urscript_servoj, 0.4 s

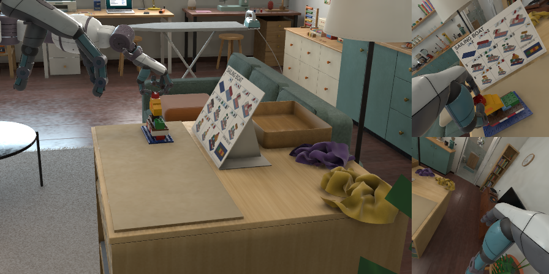R joints 107 66 -47 113 -102 100 -141, 631 -368 485, -1 0 -100, 100 0 -1, 119, tips 21 -14 152, 30 130 154, 6 130 155. L joints 84 85 -66 91 71 -53 28, 688 689 165, 1 0 -100, -96 -28 -1, 13, tips 24 -35 132, 26 -80 135, 9 -56 78. Torso joints 492. Base. Camera 909 -1314 736, -1 94 -35, 100 2 2
servoj([1.8710, 1.1542, -0.8188, 1.9717, -1.7862, 1.7525, -2.4543]) # right
rq_move(0) # right
set_thumb([0.021, -0.014, 0.152]) # right
set_index([0.030, 0.130, 0.154]) # right
set_middle([0.006, 0.130, 0.155]) # right
servoj([1.4742, 1.4844, -1.1561, 1.5896, 1.2439, -0.9189, 0.4862]) # left
rq_move(228) # left
set_thumb([0.024, -0.035, 0.132]) # left
set_index([0.026, -0.080, 0.135]) # left
set_middle([0.009, -0.056, 0.078]) # left
set_torso([0.492])
set_base([0.000, 0.000, 0.0000])

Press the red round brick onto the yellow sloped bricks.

servoj([1.8734, 1.1523, -0.8185, 1.9709, -1.7866, 1.7545, -2.4540]) # right
servoj([1.4732, 1.4858, -1.1548, 1.5935, 1.2435, -0.9212, 0.4873]) # left
rq_move(226) # left
set_thumb([0.024, -0.034, 0.133]) # left
set_index([0.026, -0.081, 0.135]) # left
set_middle([0.009, -0.055, 0.078]) # left
set_base([0.000, 0.000, -0.0002])
